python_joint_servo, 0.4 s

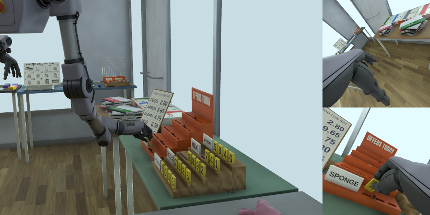R joints -1 3 43 -102 -56 149, 416 -404 79, 41 -48 -77, 28 -74 61, 0, tips 14 39 124, 21 54 126, 5 55 125, -12 43 56, -28 40 51. L joints 24 24 90 24 -77 0, 593 425 346, 0 0 -100, -100 0 0, 96, tips 15 12 123, 26 -105 124, 5 -106 125, -16 -106 122, -40 -102 103. Torso joints 715. Base. Camera -1168 -868 547, 95 24 -19, 24 -97 -2
right.servo_j([-0.020, 0.055, 0.753, -1.777, -0.983, 2.596])
right.gripper.move(0.000)
right.move_thumb(0.014, 0.039, 0.124)
right.move_index(0.021, 0.054, 0.126)
right.move_middle(0.005, 0.055, 0.125)
right.move_ring(-0.012, 0.043, 0.056)
right.move_little(-0.028, 0.040, 0.051)
left.servo_j([0.415, 0.423, 1.568, 0.424, -1.336, -0.001])
left.gripper.move(0.096)
left.move_thumb(0.015, 0.012, 0.123)
left.move_index(0.026, -0.105, 0.124)
left.move_middle(0.005, -0.106, 0.125)
left.move_ring(-0.016, -0.106, 0.122)
left.move_little(-0.040, -0.102, 0.103)
torso.move(0.715)
base.move(0.000, 0.000, 0.000)

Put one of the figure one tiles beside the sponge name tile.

right.servo_j([-0.011, 0.048, 0.712, -1.815, -1.005, 2.647])
right.move_thumb(0.023, 0.079, 0.100)
right.move_index(0.019, 0.028, 0.113)
right.move_middle(0.005, 0.036, 0.113)
right.move_little(-0.028, 0.041, 0.050)
